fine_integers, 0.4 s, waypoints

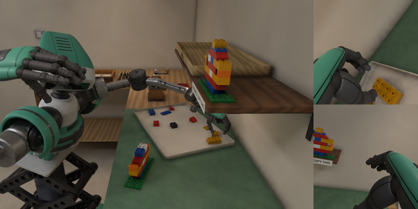R 404 -441 464, 58 42 -70, 80 -12 59, 96, tips 15 -12 123, 21 106 124, 4 106 125, -13 107 122, -28 104 102. L 784 178 65, 17 9 -98, -98 13 -16, 39, tips 15 -20 124, 23 -74 125, 7 -74 126, -10 -40 66, -21 -38 59. Base. Camera 683 -865 621, -17 91 -39, 98 19 1
40413,-44066,46395,19482,19884,11469,9600,1494,-1204,12306,2112,10569,12422,395,10637,12531,-1254,10673,12161,-2816,10438,10222,78447,17791,6530,-19567,22069,-631,3931,1520,-1969,12402,2333,-7355,12541,677,-7445,12560,-956,-4027,6558,-2121,-3850,5932,0,0,0

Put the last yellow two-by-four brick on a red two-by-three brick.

40394,-44053,46415,19469,19880,11459,9600,1492,-1201,12307,2112,10562,12425,393,10631,12533,-1256,10666,12164,-2816,10434,10224,77761,17659,6658,-13782,25322,474,3941,1545,-2014,12408,2336,-7380,12542,680,-7438,12563,-960,-4042,6562,-2077,-3854,5855,-1,4,2
